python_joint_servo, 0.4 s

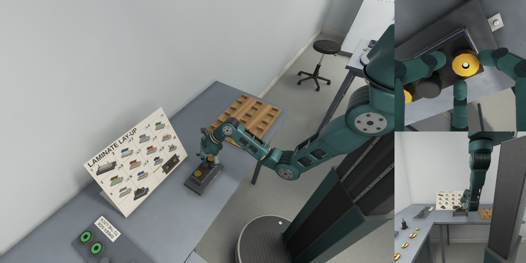R joints 38 14 99 17 -76 155, 441 -241 80, 0 0 -100, -98 20 0, 41, tips 0 -28 152, 28 16 153, -23 13 152. Torso joints 841. Base. Camera 546 386 934, -5 -69 -72, -100 8 -1
arm.servo_j([0.660, 0.238, 1.721, 0.302, -1.326, 2.701])
arm.gripper.move(0.041)
arm.move_thumb(0.000, -0.028, 0.152)
arm.move_index(0.028, 0.016, 0.153)
arm.move_middle(-0.023, 0.013, 0.152)
torso.move(0.841)
base.move(0.000, 0.000, 0.000)

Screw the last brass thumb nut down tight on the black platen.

arm.servo_j([0.689, 0.247, 1.712, 0.317, -1.334, 2.679])
arm.gripper.move(0.040)
arm.move_index(0.024, 0.013, 0.152)
arm.move_middle(-0.024, 0.014, 0.153)
base.move(0.000, 0.000, 0.001)
